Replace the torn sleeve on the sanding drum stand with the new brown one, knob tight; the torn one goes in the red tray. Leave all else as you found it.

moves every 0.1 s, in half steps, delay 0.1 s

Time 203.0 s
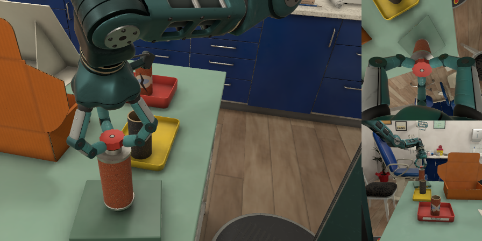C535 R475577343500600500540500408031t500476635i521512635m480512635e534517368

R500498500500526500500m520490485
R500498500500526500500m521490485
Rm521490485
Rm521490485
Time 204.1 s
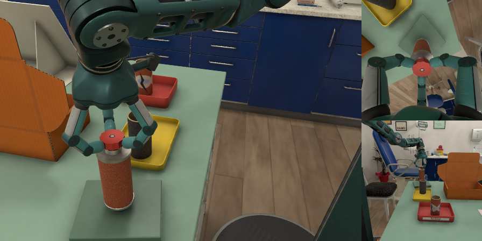C535 R475577343500600500527500404035t500475635i523513636m479512636e531513367

R500502500500466500500
R500502500500426500500
R502500501500406500500i500500498
R501500503502408501500t500500501i501500500m501499501
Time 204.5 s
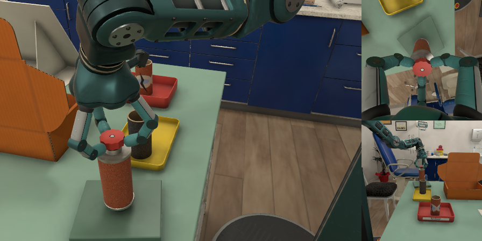C535 R475577343501600500559499419037t500473635i524514636m478513636e535519369

R501500503502440501500m503498501
R501500503500474500500
Rt500504498i496498498m504497497
Rt500511495i487492493m513492491
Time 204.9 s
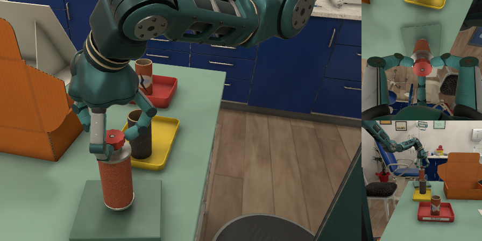C535 R475576343500600500584500446037t500473636i525514636m478513637e541527374

Rt500516491i479488486m520488484
Rt500512494i484491490m517490488
R502498501499506502500t500510494m516491489
R502498501500528500500t500512493i483490489m518490487
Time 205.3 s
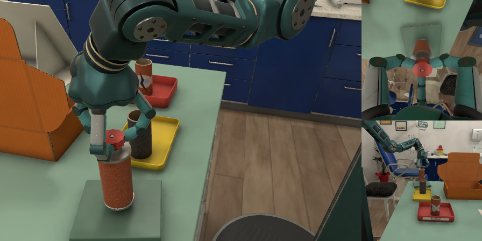C535 R475577343500600500584500446032t500477635i522513635m480512635e541527374

R502498501500552500500t500514492i481489487m520489485
R502498501500566500500t500514491i480489486m521488484
R502498501500568500500
R502498501500554500500
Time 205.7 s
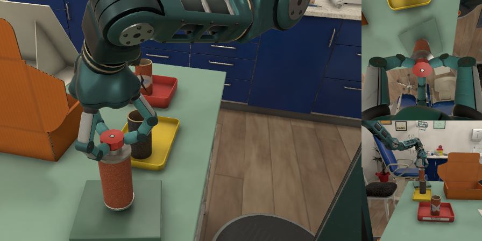C535 R475577343500600500559500419032t500476635i522513635m480512635e537522371

R502498501500538500500
R502498501500530500500
R503498499500528500500
R504498500501526498500i478488485m519489485
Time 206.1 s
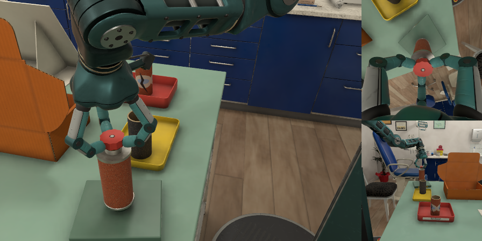C535 R474577343500600500537500407031t500477635i524514635m481511635e533517368

R506498501500524500500
R503498502500516500500
R502498501500508500500
hold
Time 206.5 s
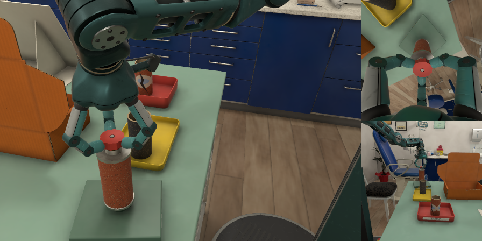C535 R474577343500600500526500403031t500477635i522513635m481511635e531513367

hold
R502498501500502500500t500508496i489494494m511494494
R502498501500500500500t500500499i499500500m501500500
R502498501500502500500t500499500i501500500m500500501
R502498501500500500500t500499500m499500500
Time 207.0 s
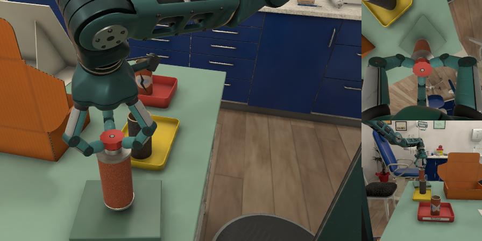C535 R474577343500600500527500404033t500476635i523513635m480512635e531513367

R502500501498466499500t500499499i501501499m499500499
R500502500498426499500t500499499
R502500501500406500500
R502498501501408503500t500503500i498499500m503498499
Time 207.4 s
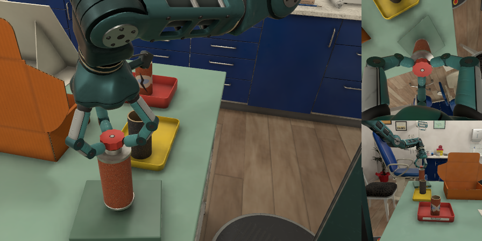C535 R474577343501600500551499414037t500473635i525514635m478513635e535519369

R502498501499440502500t500510497i489493495m512493494
R501500503500474500500t500516493i481489489m519489487
Rt500516491i480488486m522487484
R502500501500498500500m522487483
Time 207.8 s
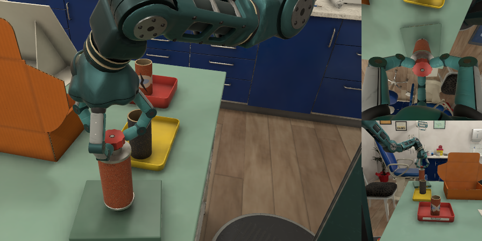C535 R475577343500600500584500445034t500476635i523513634m478512635e541527374

hold
hold
R502500501500528500500
R502500501500556500500
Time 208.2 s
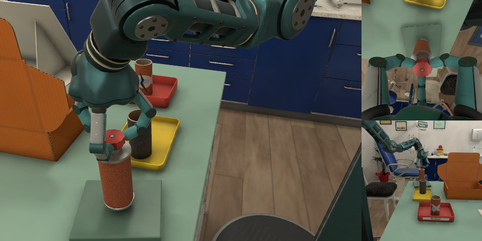C535 R475577343500600500584500446034t500476635i523513635m478512635e541527374

R500500500500568500500
R500500500500568500500
R500500500500568500500
R500500500501564498500t500513492i484492490m517490488
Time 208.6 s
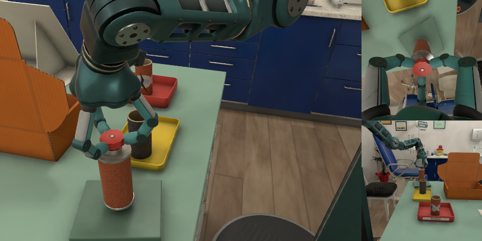C535 R475577343499600500552500415032t500476635i522513634m479512635e536520369

R502500501501540498500t500511493i487493492m515491490
R502500501500516500500
Rt500512493i485492492
Rt500513491i483491489m518490487
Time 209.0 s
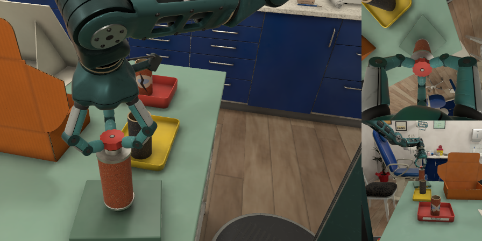C535 R475577343500600500524500403032t500476635i522513634m479512635e531513367

Rt500511493i486493492m515491490
R500500500500496500500t500504498i495497498m506497497
R500500500500494500500t500499500i500500501m500500501
R502500501500494500500t500499500i501501500m499501500
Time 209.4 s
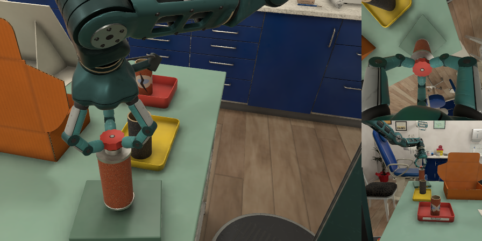C535 R475577343500600500525500403033t500476635i523513635m479512635e531513367

R500500500500496500500t500498500i502501500m498501500
R500502500500498500500t500498499m498501499
Rt500494501i505503504m495503501
Rt500490507i509505511m490506509
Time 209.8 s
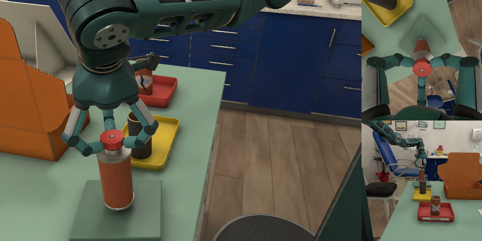C535 R475577343500600500528500404038t500473635i525514635m477513635e531514367

Rt500491508i508504509
hold
hold
R500488500t500498502
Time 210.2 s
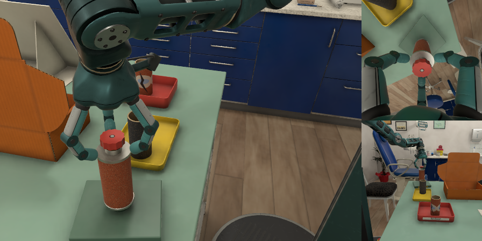C535 R475577343500600500528500404059t500463643i533519645m467519644e531514367

R500474500499498502500t500494508i505503507m495503508
R500462500498494503500t500488509i510506508m490506508
R501454498496490507500t500485506i513508506m487508506
R503452499495482513500t500486502i512507502m488507502
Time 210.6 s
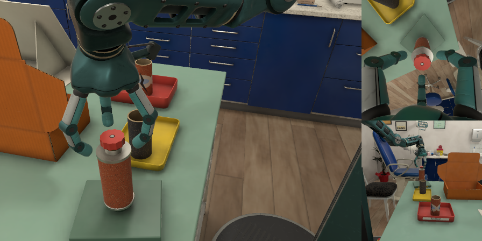C535 R474571343498600499530500405077t500454652i540523652m460523652e532515368

R506454501493474519500
R511454504491472523500t500495500
R515450509491472523500
R524448514490474524500
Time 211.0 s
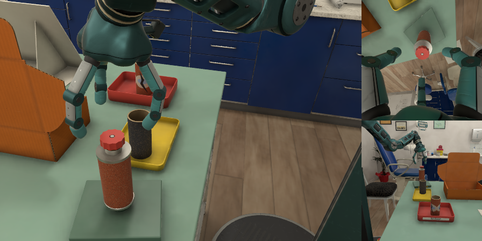C535 R476560343484598491547500412099t500442653i550529653m450529653e540525372

R533450519490476524500
R542454527492480525500
R546460532492486525500
R538472525493492519500
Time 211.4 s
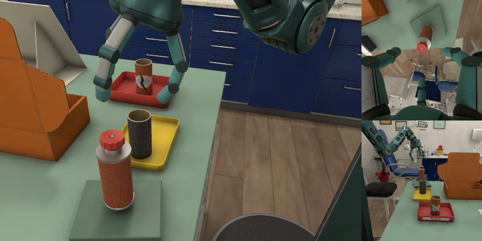C535 R483549348468593481561505421099t500442653i550529653m450529653e550535379

R526484518496496511500
R513494510
hold
R498502499
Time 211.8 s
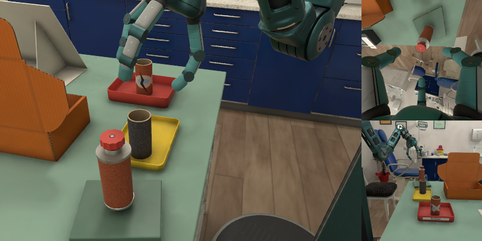C535 R488546351462590477563507422100t500442653i550529653m450529653e557540383

hold
hold
hold
hold
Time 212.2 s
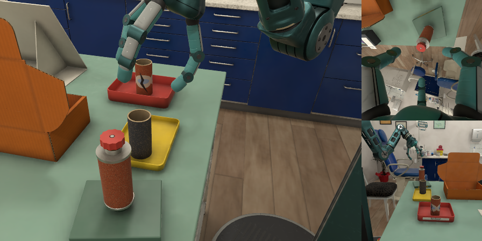C535 R488546351462590478562507422100t500442653i550529653m450529653e557540383

hold
hold
hold
hold
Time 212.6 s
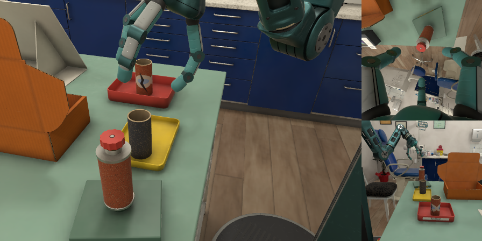C535 R487546351462590478562507422100t500442653i550529653m450529653e557540383

hold
hold
hold
hold
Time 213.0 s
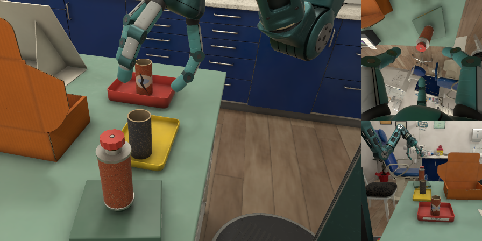C535 R488546351462590478562507422100t500442653i550529653m450529653e557540383

done
